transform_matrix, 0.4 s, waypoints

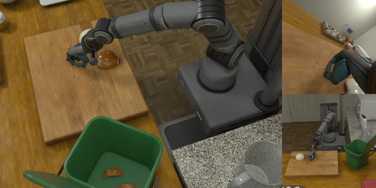R 545 -153 957, 6 3 -100, 79 -62 3, 0, tips 15 34 89, 16 44 90, 5 37 54. Camera 563 587 1830, -18 -53 -83, -94 33 -1
matrix: 0.613 0.788 0.065 0.545 0.787 -0.615 0.035 -0.153 0.067 0.030 -0.997 0.957; gripper: 0.000; thumb: 0.015 0.034 0.089; index: 0.016 0.044 0.090; middle: 0.005 0.037 0.054

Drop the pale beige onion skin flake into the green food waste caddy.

matrix: 0.489 0.868 -0.085 0.528 0.872 -0.490 0.008 -0.024 -0.035 -0.078 -0.996 1.044; gripper: 0.001; thumb: 0.015 0.036 0.088; index: 0.016 0.043 0.090
